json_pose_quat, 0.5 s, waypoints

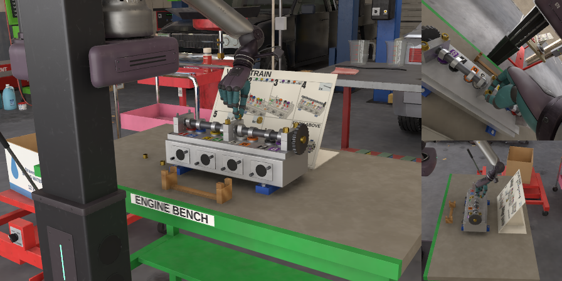R 464 -38 176, 0 0 -100, -100 -8 0, 2, tips 15 34 124, 16 58 125, 7 45 63, -10 43 56, -22 42 51. Base. Camera -735 -825 499, 77 57 -27, 59 -81 -3
{"arm": {"position": [0.464, -0.038, 0.176], "rotation": [0.000, -0.736, 0.677, 0.001], "gripper": 0.002, "thumb": [0.015, 0.034, 0.124], "index": [0.016, 0.058, 0.125], "middle": [0.007, 0.045, 0.063], "ring": [-0.010, 0.043, 0.056], "little": [-0.022, 0.042, 0.051]}, "base": [0.000, 0.000, 0.000]}

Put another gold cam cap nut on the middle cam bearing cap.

{"arm": {"position": [0.465, -0.039, 0.177], "rotation": [-0.001, -0.852, 0.524, 0.002], "gripper": 0.012, "thumb": [0.015, 0.026, 0.124], "index": [0.015, 0.066, 0.125], "middle": [0.007, 0.045, 0.065], "ring": [-0.010, 0.042, 0.058], "little": [-0.021, 0.040, 0.052]}}
